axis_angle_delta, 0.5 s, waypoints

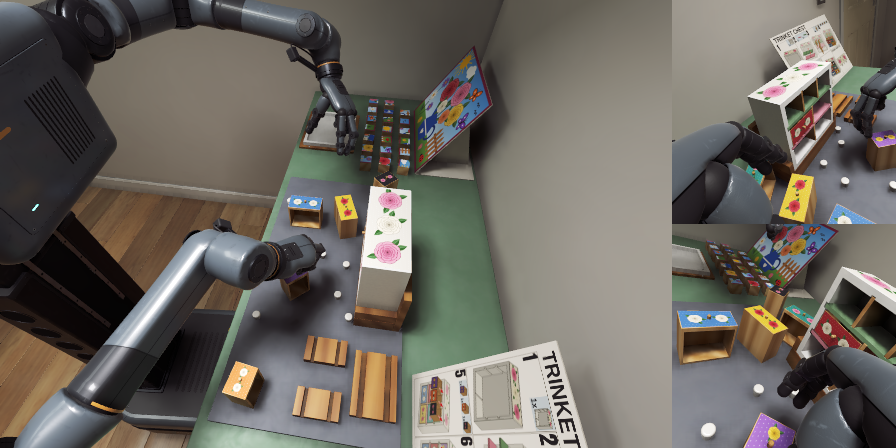R 446 16 126, -15 21 -97, 80 60 0, 74, tips 17 1 124, 28 92 125, 6 92 125, -13 40 67. L 503 303 240, -28 -32 -91, -76 65 0, 96, tips 17 12 122, 29 -105 124, 6 -106 125, -13 -40 66. Base. Camera 547 -357 719, -1 64 -77, 100 4 2

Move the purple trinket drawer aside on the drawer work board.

right position: -0.1 0.0 -4.2; rotation: 0.34 0.61 0.71 0.7; thumb: 0.0 0.0 0.0; index: 0.0 0.0 0.0; middle: 0.0 0.0 0.0; ring: 0.0 0.0 0.0
left position: 0.0 0.0 0.0; thumb: 0.0 0.0 0.0; index: 0.0 0.0 0.0; middle: 0.0 0.0 0.0; ring: 0.0 -0.1 -0.1
base: 0.0 0.0 0.0
